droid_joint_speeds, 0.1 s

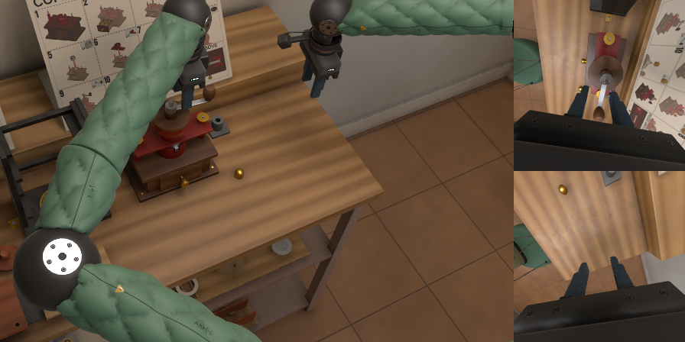R joints 123 17 -123 88 -56 71 149, 826 21 982, 0 0 -100, 100 -4 0, 41. L joints 116 50 -106 94 106 -93 135, 818 327 1046, 0 0 -100, 100 4 0, 38. Torso joints 512. Camera -17 624 2065, 49 -30 -82, -36 -93 12

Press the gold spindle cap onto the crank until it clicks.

[0.02, 0.08, -0.02, 0.05, -0.02, 0.01, -0.03, 0.63, -0.10, 0.08, 0.08, 0.38, -0.06, 0.08, -0.48, 0.65, 0.000]
